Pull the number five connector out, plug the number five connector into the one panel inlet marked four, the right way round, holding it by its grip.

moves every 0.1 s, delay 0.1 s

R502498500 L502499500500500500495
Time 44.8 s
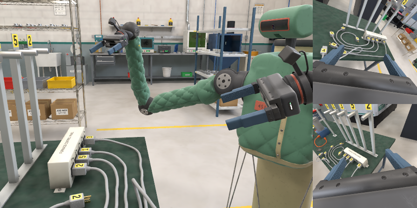C515 R438514523444543429421498561110e489600618 L537538377411539522515479597110e675600332

L499500502
L494503505499499499487
L486508511498498498500
L479512516497497497492
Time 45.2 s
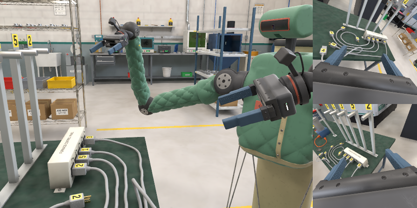C515 R438514523444543429421498561110e489600619 L535540379411540521514480597097e673600332

L472516520497497497500
L466518524498497497491
L463521527498497497500
L462522529497497497492
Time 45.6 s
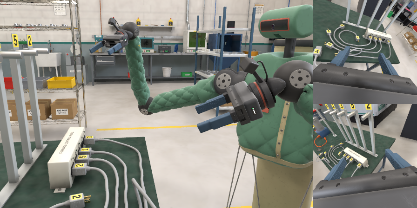C515 R438514523444543429421498561110e489600619 L522547387412544516509482598080e660600333

L462522529497497497500
L462521529497496497492
L461522529497496497500
L463521528497497497492
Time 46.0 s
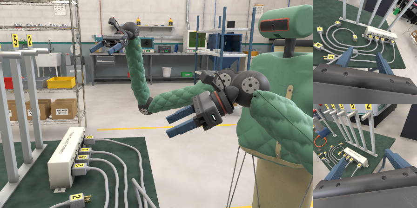C515 R438514523444543429421498561110e489600619 L506557399413549510504486599064e641603338

L463521528497497497500
L463521527497497497491
R502498500 L461522529498497498500
L462521528498497498497
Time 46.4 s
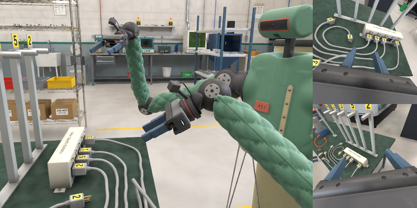C515 R438514523444543429421498561110e489600619 L490566411416553505499490600047e624605346

L462521528497497497500
L462521528497497497500
L462522529497497497500
L462521529497496497500
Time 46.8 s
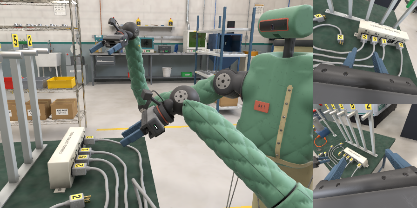C515 R438514523444543429421498561110e489600619 L473576422418557499495494600044e608606355

L464519527497496497500
L467518524497497497500
L474514518498498498500
L482510514498498498500
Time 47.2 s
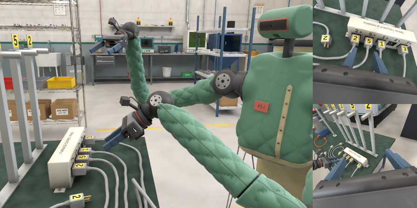C515 R438515523444543429421498561110e489599619 L458585433421561493490499600044e593605366

L490505508
L497501504
hold
hold
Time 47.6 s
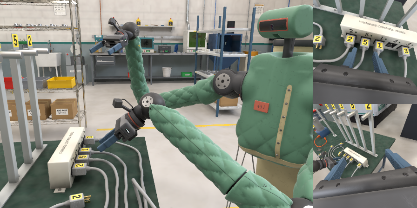C515 R438514523444543429421498561110e489599619 L454587436422562491489500599044e588605371

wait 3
L502497500
hold
L502497500
hold
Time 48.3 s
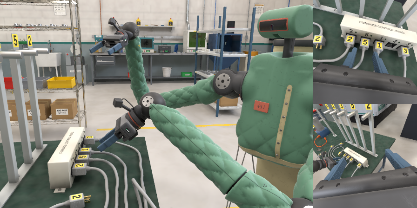C515 R438514523444543429421498561110e489599619 L454587436422562491489500599044e588605371

hold
L499502499500499500500
L495506498
L489512498500499500500
L484516498500499500500
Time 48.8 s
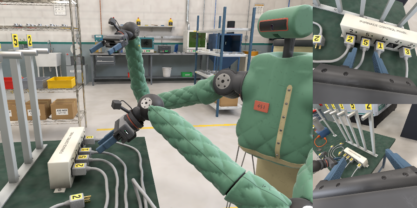C515 R438514523444543429421498561110e489599619 L453589436422562490488500599044e588605371

L480518498
L479518497
L482515497
L485512497
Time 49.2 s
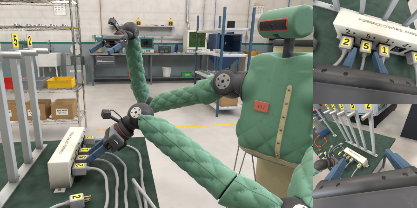C515 R438514523444543429421498561110e489599619 L444597435422562490487500599044e586607375

L489507498
L492505499
L496502499
hold
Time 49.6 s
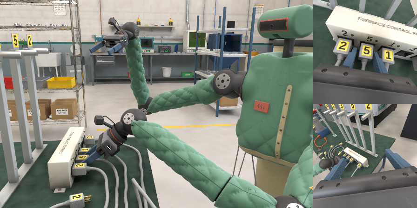C515 R438514523444543429421498561110e489599619 L439601434422562490487500599044e584608377

hold
L502498500500500500478
L501499500
hold
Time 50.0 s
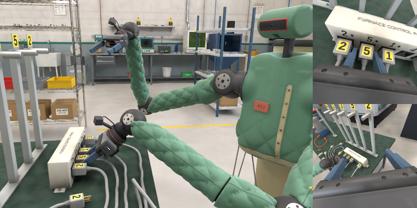C515 R438514523444543429421498561110e489599619 L439601434422562490487500599034e584608378

hold
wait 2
L505498500
L509498500
L511498501
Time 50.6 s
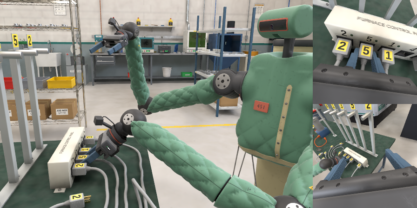C515 R438515523444543429421498561110e489599619 L439601434422562490487500599033e584608378

L512498501
L513498501
L514497501
R503497501 L514497501
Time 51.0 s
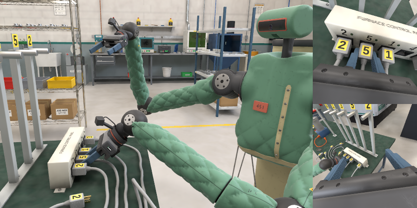C515 R438515523444543429421498561110e489599619 L440601434421561490487500599033e585609377

L514497501
L514497501
L514497501
L513497501
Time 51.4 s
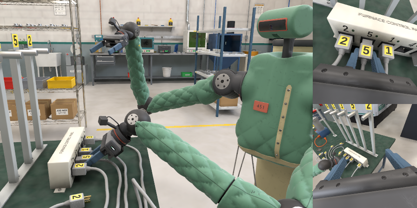C515 R438514523444543429421498561110e489599619 L443601435422562490488500599033e586609376

R500499499 L513497501
L515495503
L517488504
L515478509
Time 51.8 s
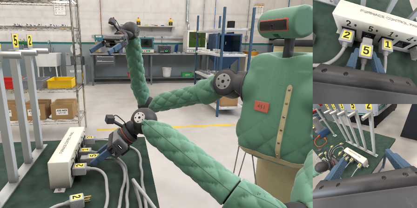C515 R438514523444543429421498561110e489599619 L449600435422562490487500599033e588610374

L510471515
L504476527
L499487535
R501499501 L496495541
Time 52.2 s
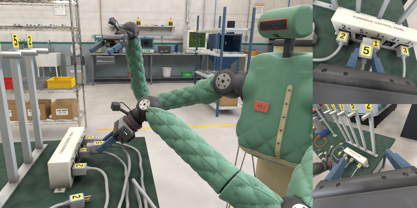C515 R438514523444543429421498561110e489599619 L452591443422562490487500599033e585607375

L495497542
R502498500 L495504539e480493521
L494511533e483484511
L492519521e490489506
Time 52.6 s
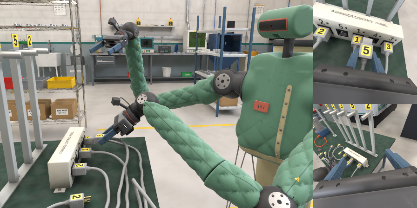C515 R438515523444543429421498561110e489599619 L449592459422562489487500599033e577605384

L491523510
L490518502
L490509500
L494502499
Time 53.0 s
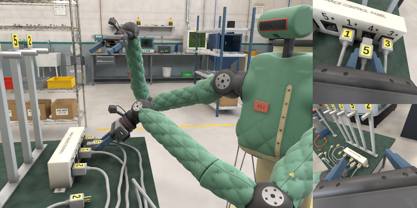C515 R438515523444543429421498561110e489599619 L444600463422562490487500599033e575603386

L499499500
hold
hold
hold
L498499500500499500500e495494503
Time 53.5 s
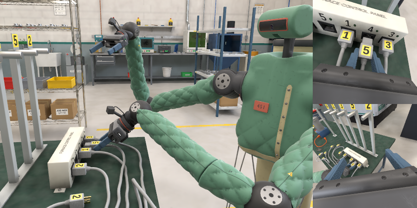C515 R438514523444543429421498561110e489599619 L443601463422562490487500599033e574603387

L495499500e493487501
L493498499e493485500
L493498499e493486501
L492498499e493489503
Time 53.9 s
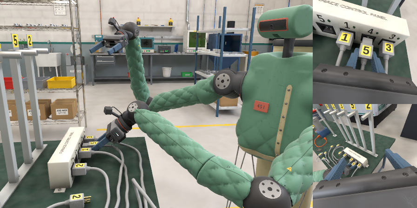C515 R438515523444543429421498561110e489599619 L441601463422562489486500599033e573599386

L490499499e493495507
L489499498
L487499498
L487499498
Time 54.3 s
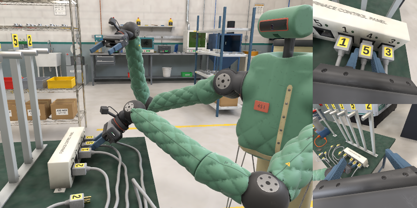C515 R438514523444543429421498561110e489599619 L437601463423563489487500599033e571596386

L487499497
L486499497
L486500497
R501499500 L488500497
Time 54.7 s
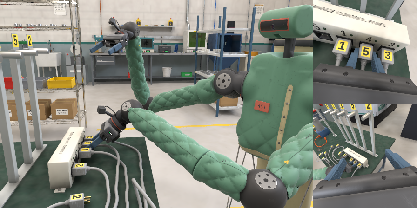C515 R438514523444543429421498561110e489600619 L435600463423563489487500599034e570595388

L490500497
L490500497
hold
hold
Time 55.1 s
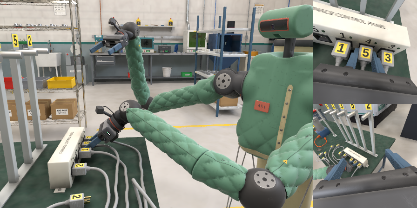C515 R438514523444543429421498561110e489600619 L434601462423563490487500599034e569595388

L493500498
L496500499
L500500499
L503500500
L506500500
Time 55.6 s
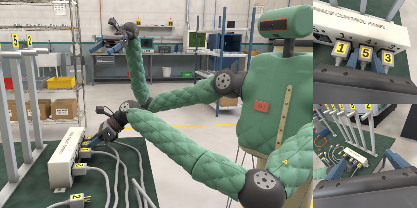C515 R438515523444543429421499561110e489600619 L434601462422562489487500599033e570595388

hold
R503496500 L506500500500499500500
hold
hold
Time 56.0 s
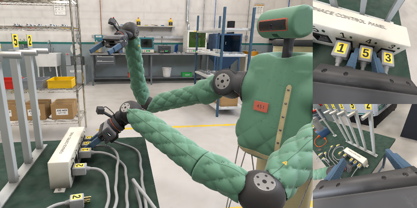C515 R438514523444543429421498561110e489599619 L434601462422561490487500599033e570595387

R502498500 L506500500500499499511
hold
R502498500
hold
